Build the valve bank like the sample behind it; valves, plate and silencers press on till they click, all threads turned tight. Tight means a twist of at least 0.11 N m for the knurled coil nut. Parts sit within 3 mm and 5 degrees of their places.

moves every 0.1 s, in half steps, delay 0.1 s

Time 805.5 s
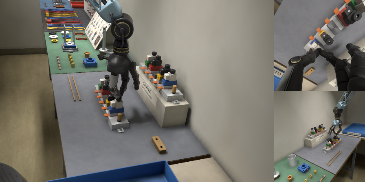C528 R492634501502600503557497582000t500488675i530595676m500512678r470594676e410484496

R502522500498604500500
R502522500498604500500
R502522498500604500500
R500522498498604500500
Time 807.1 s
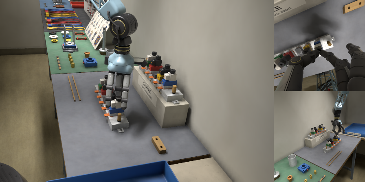C528 R493634500500600496488496401000t500488675i530595676m500512678r470594676e411493538

R500522502498554502500
R500522502500554500500
R500522502500554500500
R500522502500554500500
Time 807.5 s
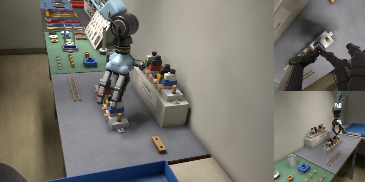C528 R492634500498600496452496413000t500488675i530595676m500512679r470594676e411496543

R500522502500554502500
R500522502500554502500
R500522502500554500500
R500522502500554500500
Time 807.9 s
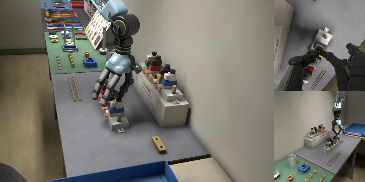C528 R492634500497600497422496437000t500488675i530595676m500512679r470594676e412499548

R500522502500554500500
R502522502500554500500
R502522502500554500500
R502522502500554500500e511534528
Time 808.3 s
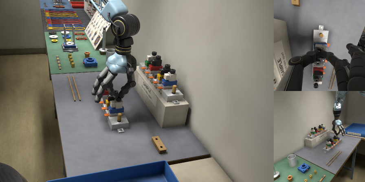C528 R492634500497600498405497470000t500488675i530595676m500512678r470594676e412503552

R502522502500554500500
R501522504500552500500
R501522504500540500500
R501522504500528500500
